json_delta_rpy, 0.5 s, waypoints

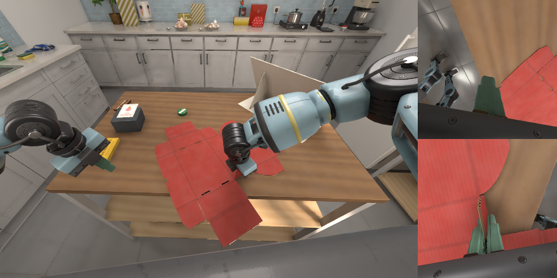R 444 -170 39, 11 -28 -95, -93 -37 0, 2. L 442 259 141, 14 -19 -97, 77 -60 23, 0. Base. Head -7 46. Camera 148 -9 534, 69 -8 -72, -11 -99 0

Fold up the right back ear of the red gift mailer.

{"right": {"position": {"x": 51.4, "y": -34.0, "z": -0.8}, "rotation": {"roll": -0.1, "pitch": -0.1, "yaw": 21.0}, "grip": 0.00}, "left": {"position": {"x": 0.0, "y": -0.2, "z": 0.0}}, "base": {"forward": 0.0, "left": 0.1, "turn_left": 0.0}}
